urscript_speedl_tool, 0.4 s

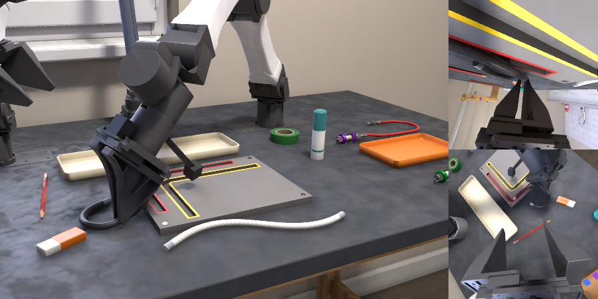R -279 163 708, 60 80 -1, -9 6 -99, 75. L -142 321 614, -51 74 -45, 66 1 -75, 8. Camera 337, 0 34 94, 100 -1 0

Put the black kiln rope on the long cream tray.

speedl(in_tool([0.000, 0.000, 0.000, 0.00, 0.00, 0.00]), a=5) # right
rq_move(0) # right
speedl(in_tool([-0.128, 0.011, -0.102, -0.03, -0.11, 0.04]), a=5) # left
rq_move(244) # left
